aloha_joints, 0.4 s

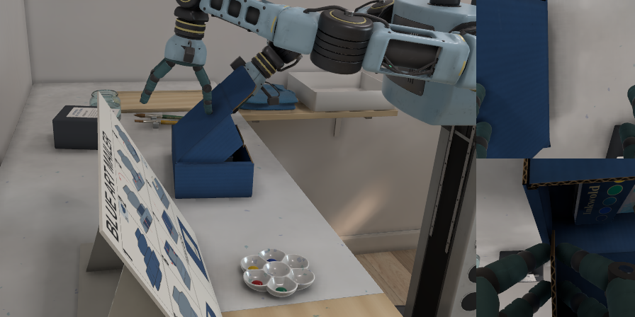R joints 69 38 -76 122 -149 91 171, 524 -87 120, 72 0 -69, 3 100 4, 1, tips 19 -10 130, 19 7 131, -19 8 131, -19 -9 131. L joints 95 1 -79 45 -101 94 43, 617 27 173, 16 0 -99, 99 -1 16, 112, tips 18 67 131, 19 -65 131, -19 -65 131, -19 65 131. Torso joints 638. Base. Camera 657 1097 486, -15 -91 -38, -99 14 5
[1.654, 0.023, -1.373, 0.788, -1.766, 1.648, 0.744, 1.00, 0.018, 0.067, 0.131, 0.019, -0.065, 0.131, -0.019, -0.065, 0.131, -0.019, 0.065, 0.131, 1.212, 0.655, -1.327, 2.138, -2.599, 1.580, 2.978, 0.01, 0.019, -0.010, 0.130, 0.019, 0.007, 0.131, -0.019, 0.008, 0.131, -0.019, -0.009, 0.131, 0.638, 0.000, 0.000, 0.000]

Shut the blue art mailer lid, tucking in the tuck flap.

[1.650, 0.031, -1.376, 0.807, -1.771, 1.641, 0.757, 1.00, 0.018, 0.067, 0.131, 0.019, -0.066, 0.131, -0.019, -0.067, 0.131, -0.019, 0.066, 0.132, 1.230, 0.672, -1.330, 2.173, -2.582, 1.596, 2.929, 0.49, 0.019, -0.037, 0.130, 0.019, 0.033, 0.131, -0.019, 0.034, 0.130, -0.019, -0.034, 0.131, 0.638, 0.000, 0.000, 0.000]
